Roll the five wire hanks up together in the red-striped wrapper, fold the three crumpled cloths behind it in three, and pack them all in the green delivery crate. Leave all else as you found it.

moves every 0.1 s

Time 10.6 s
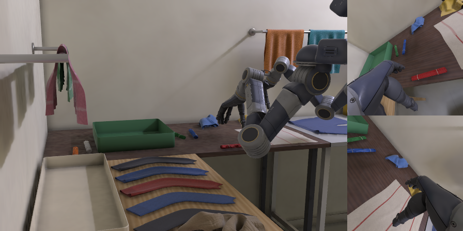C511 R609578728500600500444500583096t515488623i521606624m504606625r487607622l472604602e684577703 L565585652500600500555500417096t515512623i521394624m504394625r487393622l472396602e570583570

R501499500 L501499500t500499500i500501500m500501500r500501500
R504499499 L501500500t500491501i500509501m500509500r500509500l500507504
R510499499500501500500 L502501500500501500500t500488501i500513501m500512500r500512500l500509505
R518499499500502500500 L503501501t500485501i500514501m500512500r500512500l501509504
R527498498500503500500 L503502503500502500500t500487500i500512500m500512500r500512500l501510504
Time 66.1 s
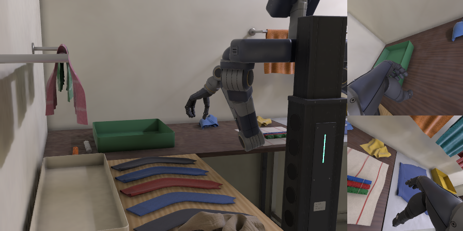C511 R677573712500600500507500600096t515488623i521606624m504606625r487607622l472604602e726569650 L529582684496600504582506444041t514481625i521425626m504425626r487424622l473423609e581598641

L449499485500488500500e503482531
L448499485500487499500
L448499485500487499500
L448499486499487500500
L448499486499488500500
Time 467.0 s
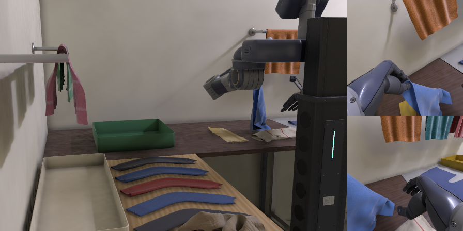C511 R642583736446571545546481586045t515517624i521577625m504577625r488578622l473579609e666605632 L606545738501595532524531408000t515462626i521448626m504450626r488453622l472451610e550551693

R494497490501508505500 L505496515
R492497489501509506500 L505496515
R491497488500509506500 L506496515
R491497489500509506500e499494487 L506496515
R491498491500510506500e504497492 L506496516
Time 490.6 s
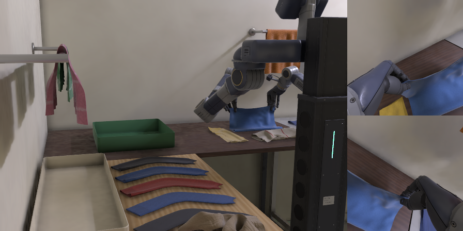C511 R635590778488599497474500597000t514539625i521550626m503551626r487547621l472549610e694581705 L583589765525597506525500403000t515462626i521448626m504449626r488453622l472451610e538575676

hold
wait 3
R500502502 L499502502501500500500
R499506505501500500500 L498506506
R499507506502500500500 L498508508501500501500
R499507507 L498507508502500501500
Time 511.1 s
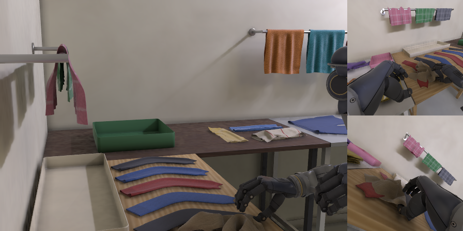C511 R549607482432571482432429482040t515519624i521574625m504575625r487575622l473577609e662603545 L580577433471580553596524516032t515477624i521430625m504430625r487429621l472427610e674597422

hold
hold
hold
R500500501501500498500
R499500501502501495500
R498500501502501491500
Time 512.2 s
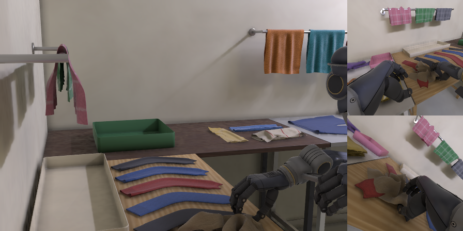C511 R548609482452587488416451478040t515519624i521574625m504575625r487575622l473577609e659599531 L580577433471580553596524516032t515477624i521430625m504430625r487429621l472427610e674597423

R500499500501500497500
hold
L501499501
hold
Rt500504500i500497500m500496500r500496500l500495500
R501500502t500505500i500496500m500495500r500495500l500494500
Rt500505500m500495500r500495500l500494500
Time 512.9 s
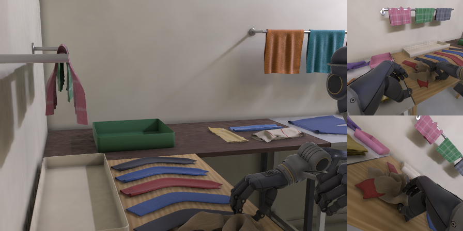C511 R548609482456589489414455477034t515522624i521572625m504571625r487572622l473573609e659598529 L580577434471579553596524516032t515477624i521430625m504430625r487429621l472427610e674597422

Rt500504500i500496500m500495500r500495500l500495500
Rt500503500m500495500r500495500l500495500
Rt500503500i500496500m500495500r500495500l500495500
Rt500504500i500497500m500495500r500495500l500496500
Ri500496500m500495500r500495500l500496500
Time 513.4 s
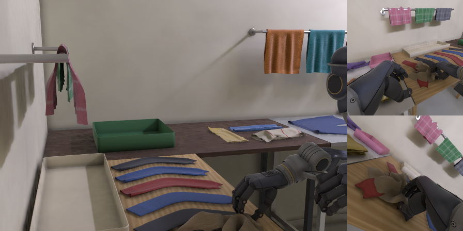C511 R548609482456589489414455477024t515527624i521567625m504564625r487565622l473566609e659598530 L580577434471580553596524516032t515477624i521430625m504430625r487429621l472427610e674597422

Rt500504500i500496500m500495500r500495500l500496500
Rt500504500i500496500m500495500r500495500l500496500
Rt499504500i500496500m500495500r500495500l500496500
Rt499504500i500496500m500495500r500495500l500496500
Rt500504500i500496500m500495500r500495500l500496500
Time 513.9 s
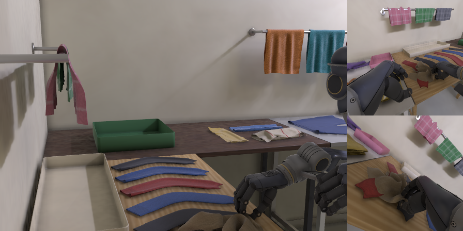C511 R548609482456589489414455477010t515533624i521560625m504556625r487556622l473559609e659598530 L580577434471580553596524516032t515477624i521430625m504430625r487429621l472427610e674597422

Rt500505500i500496500m500495500r500495500l500496500
Rt500505500i500496500m500495500r500495500l500496500
Rt500505500i500496500m500495500r500494500l500496500
Rt500505500i500496500m500495499l500496500
Rt500506500i500495500m500496499l500496500
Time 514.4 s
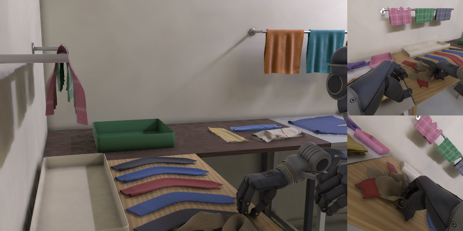C511 R548609482456589489414455477000t515538625i521554625m504550626r487548622l473553609e659598530 L580577434471580553596524516032t515477624i521430625m504430625r487429621l472427610e674597422

Rt500508499i500495500l500496500
Rt500504499i500494499
Rt500507498i500496499
Rt501514495i499493497m501494497
Rt502521492i499490496m501493496
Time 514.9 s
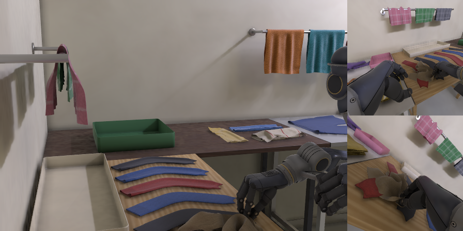C511 R548609482456589489414455477000t515538626i521552626m504550627r487547622l473549609e659598530 L580577434471580553596524516032t515477624i521430625m504430625r487429621l472427610e674597422

Rt502523491i499489495m501492496
Ri499490496
R501500501
R502500501t502524492
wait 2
R501500501
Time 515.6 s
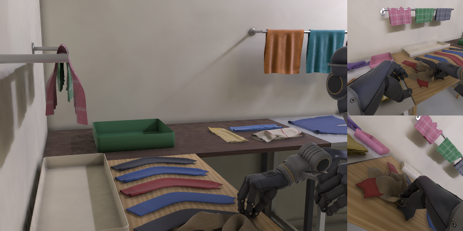C511 R548609482456589489414455477000t515539626i522551626m505550627r487547622l473549609e659598530 L580577434471580553596524516032t515477624i521430625m504430625r487429621l472427610e674597422

R502500501
hold
R502499502
hold
hold
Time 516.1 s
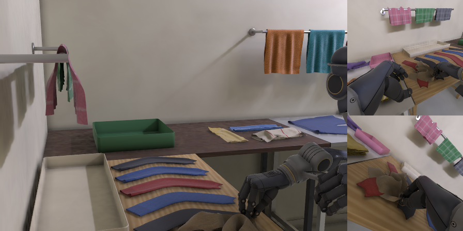C511 R549609482456589489414455477000t515539626i522551626m505550627r487547622l473549609e659598530 L580577434471580553596524516032t515477624i521430625m504430625r487429621l472427610e674597422

R501500501
R502500501
hold
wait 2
R500498501
R500495501
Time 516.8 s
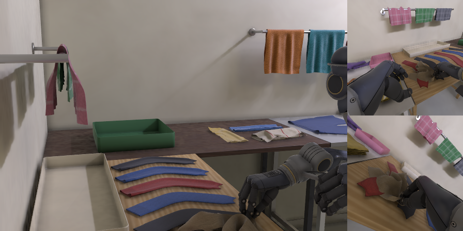C511 R549609483456589489414455477000t515539626i522551626m505550627r487547622l473549609e660598531 L580577434471580553596524516032t515477624i521430625m504430625r487429621l472427610e674597422

R500490501
R500486501499500501500
R499482501
R499480500
R499480500499499500500
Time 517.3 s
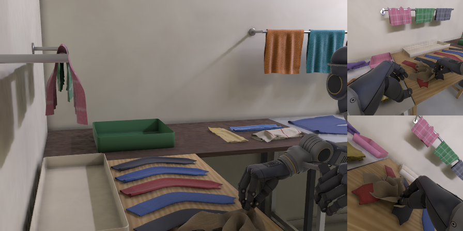C511 R548601482455589488414454477000t515539626i522551626m505550627r487547622l473549609e659596526 L580577434471580553596524516032t515477624i521430625m504430625r487429621l472427610e674597422

R498479501
R498478501499500501500
R498476501499500502500e495495490
R497475501499500502500
R496474501498500502500
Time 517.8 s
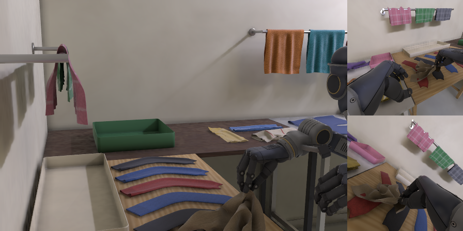C511 R547589482454588486415452478000t515539626i522551626m505550627r487547622l473549609e657593520 L580577434471580553596524516032t515477624i521430625m504430625r487429621l472427610e674597422

R496473501498500502500
R496473501499499503500
R496472501499499503500e496486482
R496472502499500502500e498481478
R496472501498500502500e497481480
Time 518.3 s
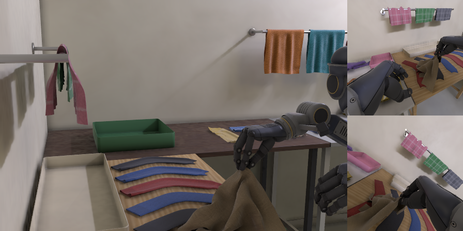C511 R544574482450585484417448478000t515539626i522551626m505550627r487547622l473549609e655586510 L580577434471580553596524516032t515477624i521430625m504430625r487429621l472427610e674597422

R496472501498500503500
R496472501499499503500
R496473501499499503500
R496476502
R497480502499500502500
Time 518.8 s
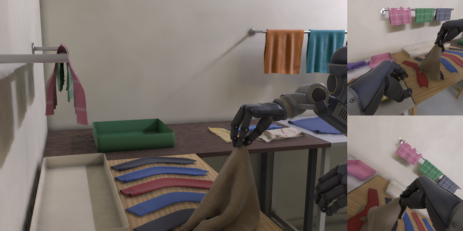C511 R542561482447583481420444478000t515539626i522551626m505550627r487547622l473549609e651578503 L580577434471580553596524516032t515477624i521430625m504430625r487429621l472427610e674597423

R498485501
R499490501499500501500
R500495501
hold
hold
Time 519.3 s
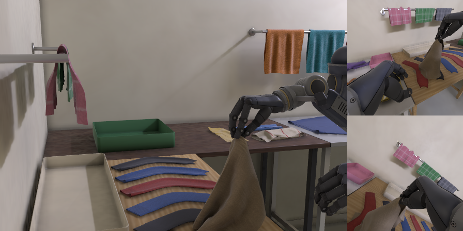C511 R540555482446582481421442479000t515539626i522551626m505550627r487547622l473549609e650575500 L580577434471580553596524516032t515477624i521430625m504430625r487429621l472427610e674597423

hold
hold
hold
hold
hold
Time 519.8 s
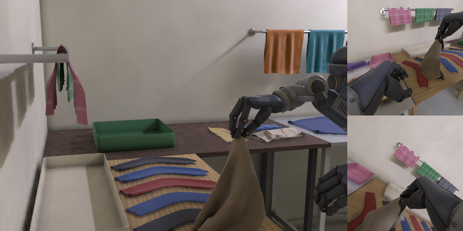C511 R540555482446582480421442479000t515539626i522551626m505550627r487547622l473549609e650575501 L580577434471580553596524516032t515477624i521430625m504430625r487429621l472427610e674597423

hold
hold
hold
hold
hold
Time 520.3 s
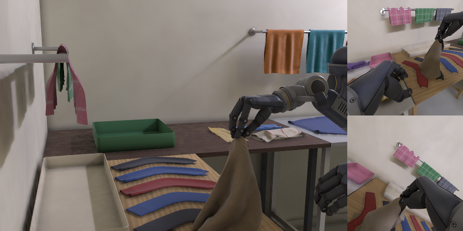C511 R540555482446582480421442479000t515539626i522551626m505550627r487547622l473549609e650575501 L580577434471580553596524516032t515477624i521430625m504430625r487429621l472427610e674597423

hold
hold
hold
hold
hold
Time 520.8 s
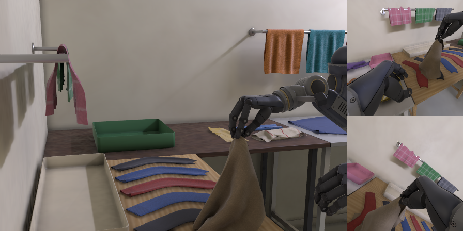C511 R540555482446582480421442479000t515539626i522551626m505550627r487547622l473549609e650575501 L580577434471580553596524516032t515477624i521430625m504430625r487429621l472427610e674597423

hold
hold
hold
hold
hold
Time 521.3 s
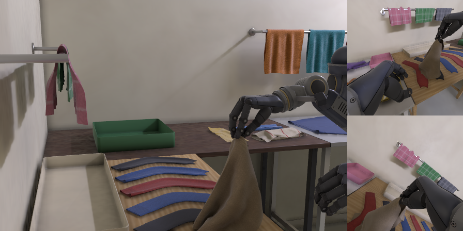C511 R540555482446582480421442479000t515539626i522551626m505550627r487547622l473549609e650575501 L580577434471580553596524516032t515477624i521430625m504430625r487429621l472427610e674597423

hold
hold
hold
hold
hold
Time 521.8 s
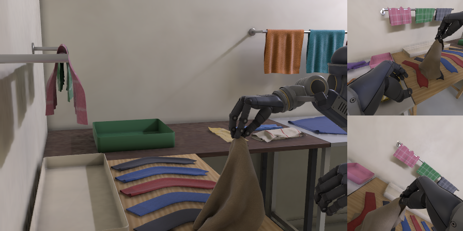C511 R540555482446582480421442479000t515539626i522551626m505550627r487547622l473549609e650575501 L580577434471580553596524516032t515477624i521430625m504430625r487429621l472427610e674597423

hold
hold
hold
hold
hold
hold
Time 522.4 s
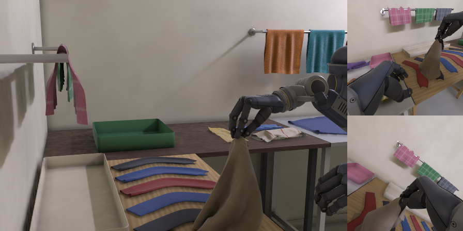C511 R540555482446582480421442479000t515539626i522551626m505550627r487547622l473549609e650575501 L580577434471580553596524516032t515477624i521430625m504430625r487429621l472427610e674597423

hold
hold
Re499501503 Le502498504
R501500501e500499505 Le502496508
Re501498506 L501500501e502495510
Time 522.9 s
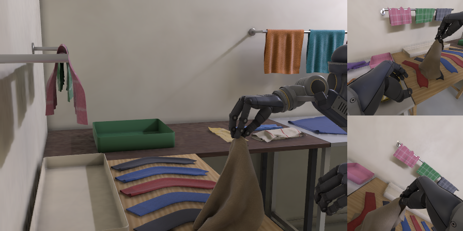C511 R540555482446582481421442479000t515539626i522551626m505550627r487547622l473549609e650575502 L580577434471579553596524516032t515477624i521430625m504430625r487429621l472427610e674596424

Re502497506 Le502495511
Re502496507 Le502493513
Re503494508 Le503492514
Re504494509 Le503490516
Re504493510 Le502489517
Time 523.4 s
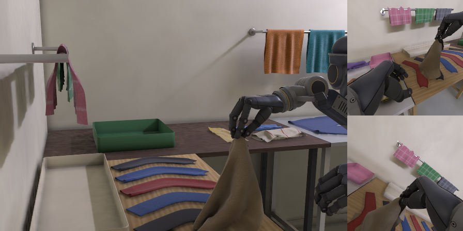C511 R540555482446582480421442479000t515539626i522551626m505550627r487547622l473549609e652573506 L580577433471579553596524516032t515477624i521430625m504430625r487429621l472427610e676592431

Re504492511 Le501488519
Re504491512 Le501487520
Re504491512 Le501485520
Re504490512 L500500502e500485520
Re504490512 Le499484519
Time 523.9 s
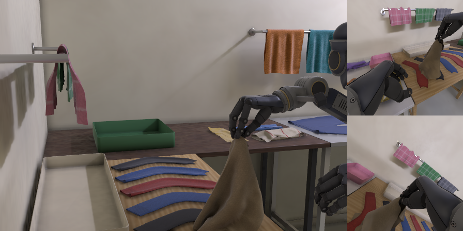C511 R540555482446582480421442479000t515539626i522551626m505550627r487547622l473549609e654568512 L580577433471579553596524517032t515477624i521430625m504430625r487429621l472427610e676585442

Re503489512 Le498484519
R500500501e503488511 Le498483518
Re503487511 Le497483518
Re503487511 L501499501e497482517
Re503487511 Le496481516
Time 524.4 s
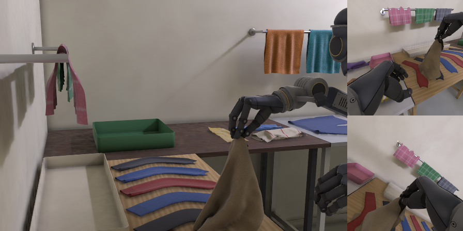C511 R540556482446582480421442479000t515539626i522551626m505550627r487547622l473549609e656561519 L580577433470579553596524517032t515477624i521430625m504430625r487429621l472427610e675576453

Re503486511 Le496481515
Re503485510 Le496481515
Re503484509 L501499502500500500500e496480513
R501499502e503484509 Le496480512
Re502484508 L501499501e495481511
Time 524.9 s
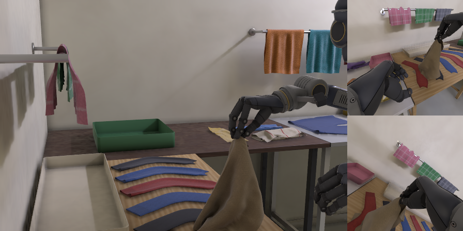C511 R540555482446582480421442479000t515539626i522551626m505550627r487547622l473549609e658553525 L580577434470579553596524517032t515477624i521430625m504430625r487429621l472427610e672565461

Re502486505 Le496484508
Re501489503 Le498487505
Re500491503 Le499490503
R501499501 L501498501
Re500495501 Le500494501
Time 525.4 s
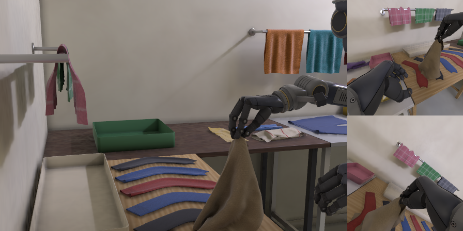C511 R540556482446582480421442479000t515539626i522551626m505550627r487547622l473549609e659548527 L580577433470579553596524517032t515477624i521430625m504430625r487429621l472427610e671559464

R501498501
hold
L501499501500500500500
hold
L501499501
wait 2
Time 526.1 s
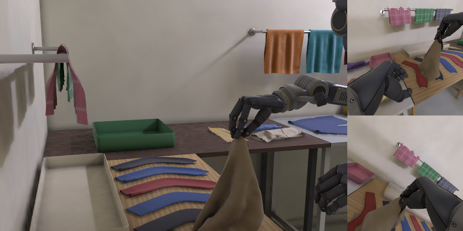C511 R540555482446582481421442479000t515539626i522551626m505550627r487547622l473549609e659547527 L580577434471579553596524517032t515477624i521430625m504430625r487429621l472427610e671558465

R501496501500500499500
R501493501501501498500
R500488502501502497500
R500484503501503496500
R500480502502503495500
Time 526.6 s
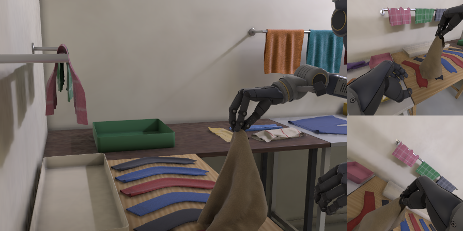C511 R540550482450585484417447481000t515539626i522551626m505550627r487547622l473549609e658544522 L580577434471579553596524517032t515477624i521430625m504430625r487429621l472427610e671558465

R500477503503504495500
R500476503502504494500
R500476503502505494500
R500477505502506494500
R500478507502506493500
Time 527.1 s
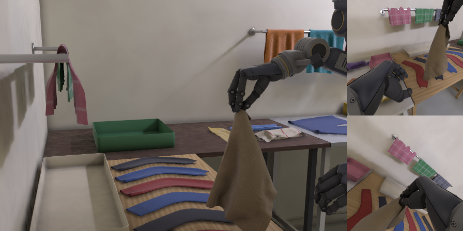C511 R540538484459591492410458487000t515539626i522551626m505550627r487547622l473549609e656533508 L580577434471579553596524517032t515477624i521430625m504430625r487429621l472427610e671558465

R500478509503507493500
R500479511503508494500
R500481511502509494500e490480485
R500482511502509494500e488481487
R499483510502508495500e486487490
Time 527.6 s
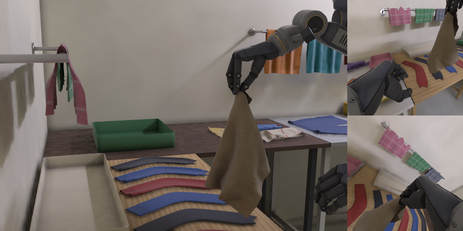C511 R540529489469595501405469498000t515539626i522551626m505550627r487547622l473549609e651521498 L580577434471579553596524517032t515477624i521430625m504430625r487429621l472427610e671557465

R500486509501507495500e485495495
R500490507501505497500
R500493505501503498500
hold
hold
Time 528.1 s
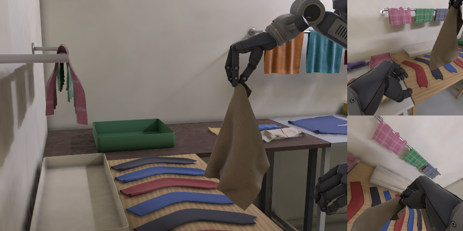C511 R540524492474596505404474505000t515539626i522551626m505550627r487547622l473549609e647518496 L580577434471579553596524517032t515477624i521430625m504430625r487429621l472427610e671557465

hold
hold
hold
hold
hold
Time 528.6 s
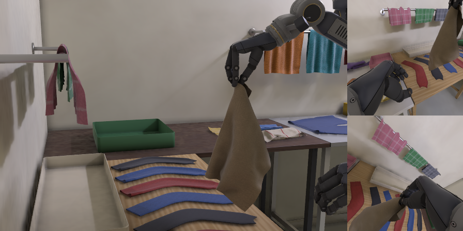C511 R540524492474596505404474505000t515539626i522551626m505550627r487547622l473549609e647518496 L580577434471579553596524517032t515477624i521430625m504430625r487429621l472427610e671557465

hold
hold
hold
hold
hold
